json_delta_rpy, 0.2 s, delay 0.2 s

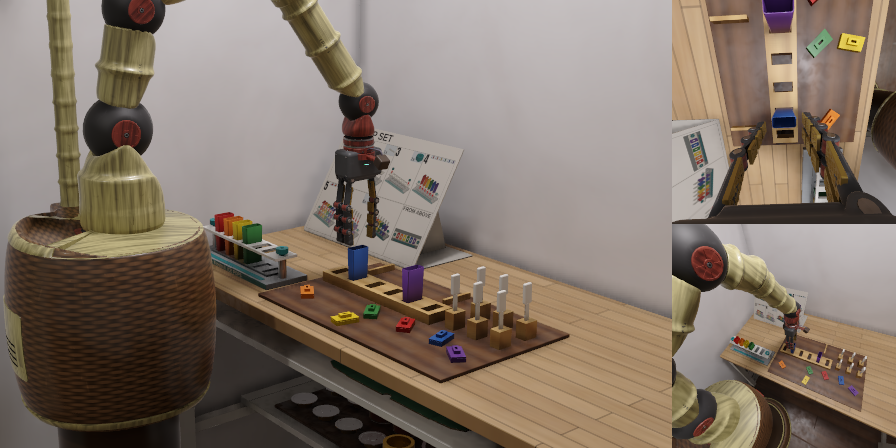R 535 6 134, 0 0 -100, -97 -23 -1, 58. Base. Camera -406 -1923 767, 40 87 -28, 91 -42 0

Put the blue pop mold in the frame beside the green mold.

{"arm": {"position": {"x": -0.5, "y": -0.2, "z": -9.9}}}
